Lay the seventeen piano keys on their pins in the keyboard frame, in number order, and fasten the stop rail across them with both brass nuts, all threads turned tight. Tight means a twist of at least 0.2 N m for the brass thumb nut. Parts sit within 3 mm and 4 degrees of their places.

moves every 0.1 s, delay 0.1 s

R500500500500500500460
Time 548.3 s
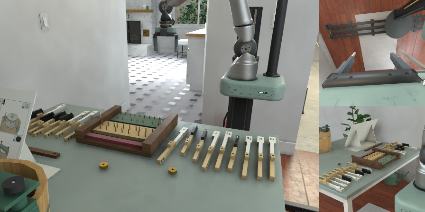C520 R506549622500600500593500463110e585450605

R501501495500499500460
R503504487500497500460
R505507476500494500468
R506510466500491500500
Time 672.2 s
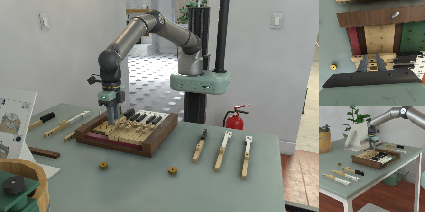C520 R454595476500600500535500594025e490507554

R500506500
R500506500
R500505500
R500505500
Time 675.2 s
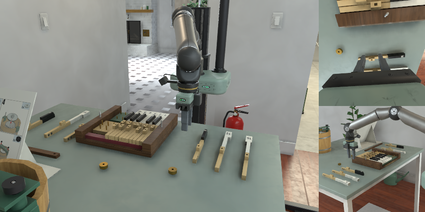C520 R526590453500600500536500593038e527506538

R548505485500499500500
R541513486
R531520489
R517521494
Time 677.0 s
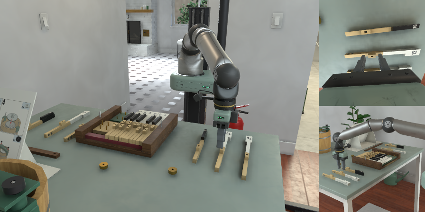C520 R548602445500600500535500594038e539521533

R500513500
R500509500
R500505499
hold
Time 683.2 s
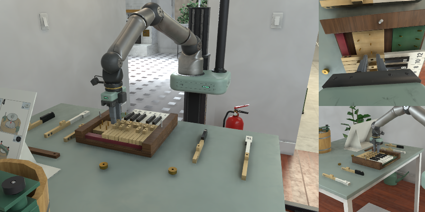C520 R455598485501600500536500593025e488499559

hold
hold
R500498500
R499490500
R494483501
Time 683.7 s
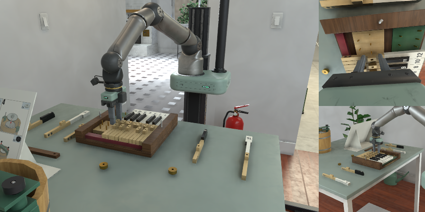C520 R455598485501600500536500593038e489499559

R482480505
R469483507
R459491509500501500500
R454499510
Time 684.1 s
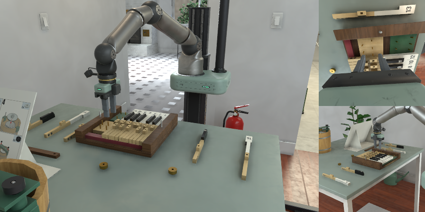C520 R447590487501600500536500593038e486498561

R453502511500501500500
R454505510500501501500
R459513509500501501500
R469520507
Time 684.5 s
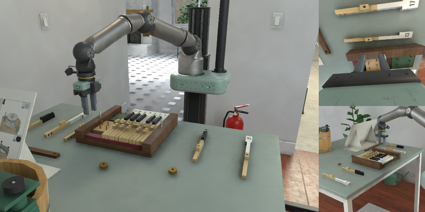C520 R426590492501600500538500593038e478510562

R482522505500501500500
R492518502
R498509500
R500502499500500501500
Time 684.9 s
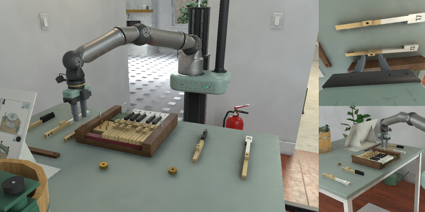C520 R417599494501600500539500592038e474522562

hold
hold
R500509500
R500517499
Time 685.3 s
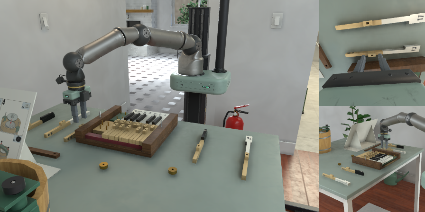C520 R417599494500600500539500592038e474522561

R500518499
R500512500
R500508500
R500505500
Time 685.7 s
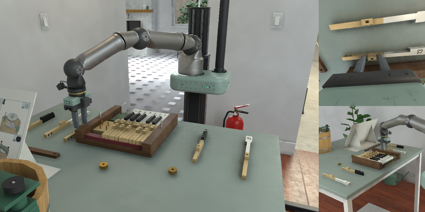C520 R417606494500600500539500592038e474526561

hold
hold
R500500500500500500475
hold
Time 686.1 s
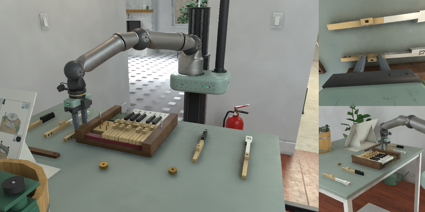C520 R417607494500600500539500592031e474527561

hold
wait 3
R500499500
R500493500
R500485500
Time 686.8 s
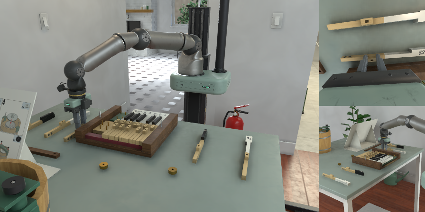C520 R417607494500600500539500592025e474527561

R500475500
R503468499
R512462498
R523463496
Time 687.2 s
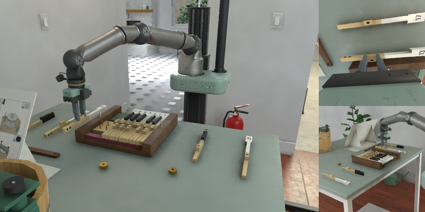C520 R418595493500600500539500592025e475520562

R534473493501499500500
R542485491501498500500
R546493490500498499500
R546498491
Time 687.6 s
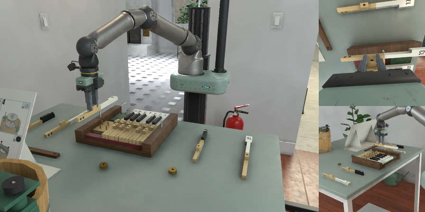C520 R435585490500600500537500593025e481504563

R540506493500499500500
R531511494
R518512496
R507511499
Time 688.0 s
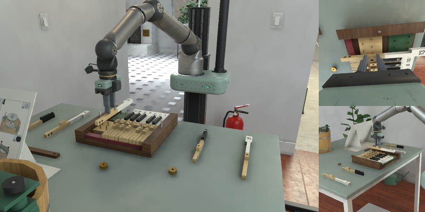C520 R450588487500600500536500593025e488495562

R502507500
hold
R500500500
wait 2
R500502500
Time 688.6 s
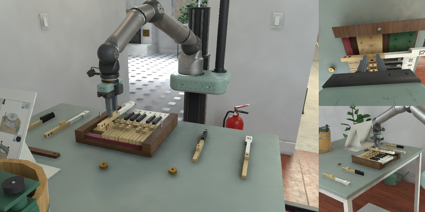C520 R451590487500600500536500593025e489496561

R500505500500499499500
R500506500
R500506500
R500505500
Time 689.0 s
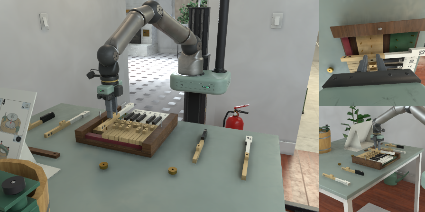C520 R451592487501600500535500594025e488497561

R500505500
R500505500
R500506500
R500506500
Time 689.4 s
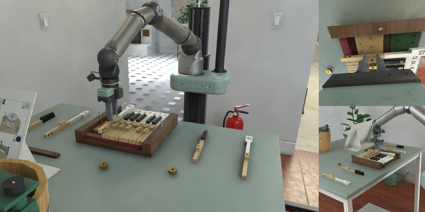C520 R451595487501600500535500594025e488498560

R500505500
R500505500
R500506500500501500500
R500506500
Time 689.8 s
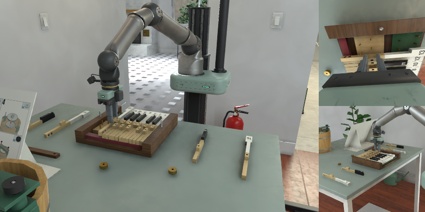C520 R451597487501600500536500593025e487499560

R500505500
R500503500
hold
hold
R500501500500500500513
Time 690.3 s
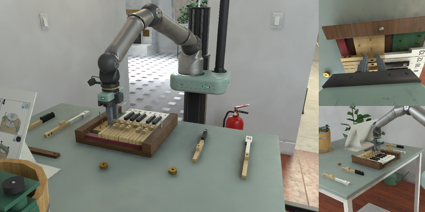C520 R451599487501600500536500593025e487500559

hold
hold
hold
R500497500
R501490500
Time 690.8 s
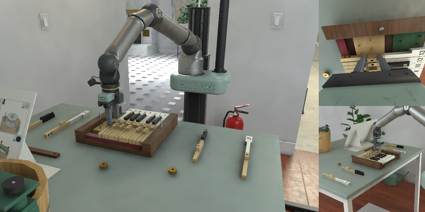C520 R451599487501600500536500593038e487501559

R502482497
R507479487500499500500
R513481476
R517489468
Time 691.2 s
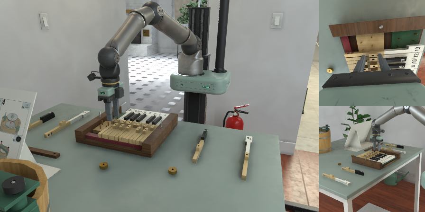C520 R454591483501600500536500593038e490499558

R518497465500499500530
R519501464
R518500466500499501500
R516500470
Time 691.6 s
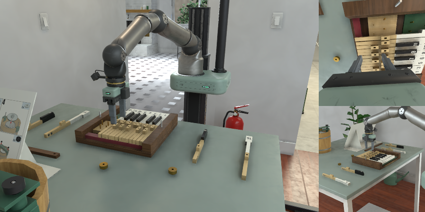C520 R462590467501600500534500594068e496512547

R512501477
R506501488500500500500
hold
hold
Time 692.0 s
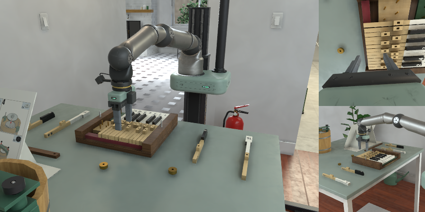C520 R466590459500600500534500594068e500522542

hold
B500499500
B500494500
B500486500
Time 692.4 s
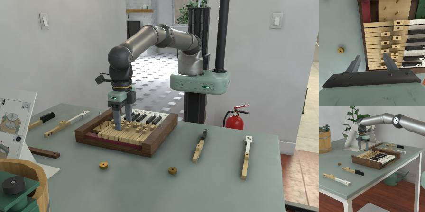C520 R466590459500600500534500594068e500522543

B500476500
B500468500
B500461500
B500454499
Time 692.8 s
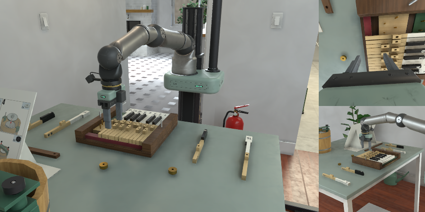C520 R455590463500600500534500594068e491521546

B499448499
B499442500
B500438500
B500435500
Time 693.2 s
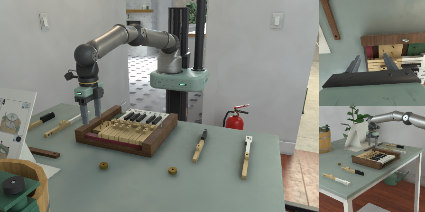C520 R432590472500600500534500594068e469521555

B500434499
B500433499
B500433500
B500434500
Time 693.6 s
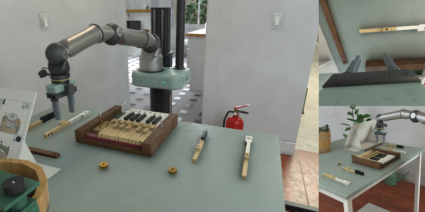C520 R404590483500600500534500594068e441521565

B500437500
B500441499
B500445499
B500451500
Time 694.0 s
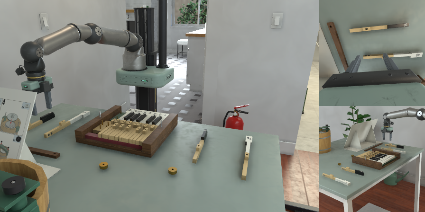C520 R378590494500600500534500594068e415521576

B500458500
B500465500
B500473500
B500481500
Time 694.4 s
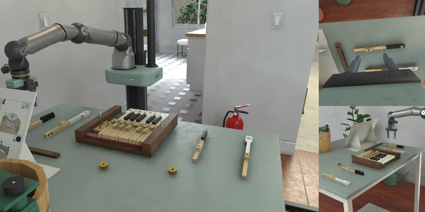C520 R361590500500600500534500594068e396521583

B500490500
hold
hold
hold
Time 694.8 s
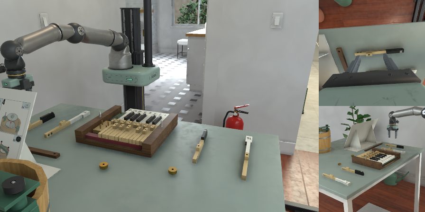C520 R358590501500600500534500594068e391521585

hold
R504514498500500500497
R508528497
R507533497
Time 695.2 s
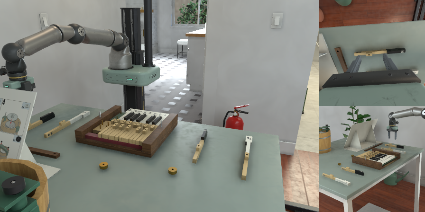C520 R359594501500600500534500594065e392522584

R505530498
R503524499
R501515500
R499508500
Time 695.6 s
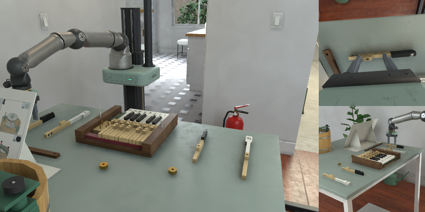C520 R361606500500600500534500594065e393528583

R499504500
hold
R500500500
R500500500500500500460
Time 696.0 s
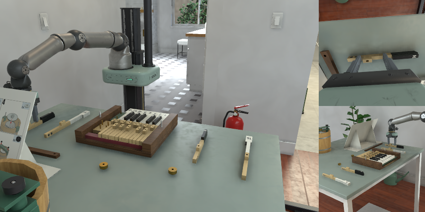C520 R361608500500600500534500594065e392530583

R500500500500500500460
R500500500500500500460
R500500500500500500480
hold
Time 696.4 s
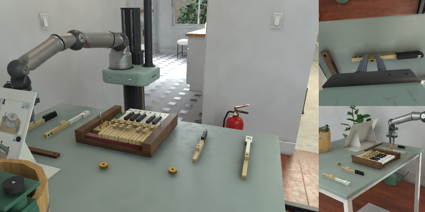C520 R361608500500600500534500594025e392530583

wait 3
R500499500
R500493500
R500486500
R500476500
